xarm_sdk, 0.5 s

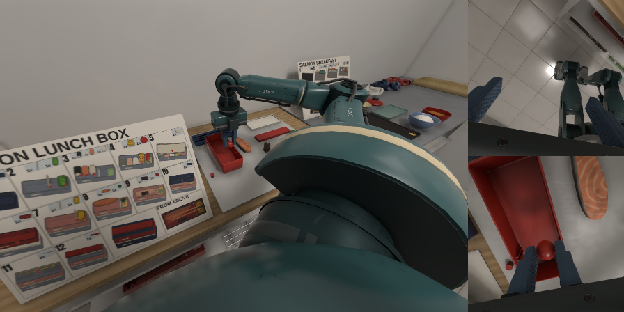R 372 -428 97, 0 0 -100, -50 -87 0, 24. L 273 330 223, 0 0 -100, 0 -100 0, 110. Base. Head -53 42. Camera 79 -67 445, 45 -59 -67, -80 -60 0
right.set_servo_cartesian([371.7, -428.3, 97.1, -179.8, 0.2, -30.0])
right.set_gripper_position(185)
left.set_servo_cartesian([272.5, 330.3, 223.4, -180.0, 0.0, 0.0])
left.set_gripper_position(850)
base.move(0.0, 0.0, 0.0)
head.move(-53.1, 42.0)

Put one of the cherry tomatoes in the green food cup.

right.set_servo_cartesian([459.7, -344.4, 95.7, -179.8, -0.1, -27.7])
right.set_gripper_position(170)
left.set_servo_cartesian([272.6, 330.4, 223.3, -180.0, 0.0, 0.0])
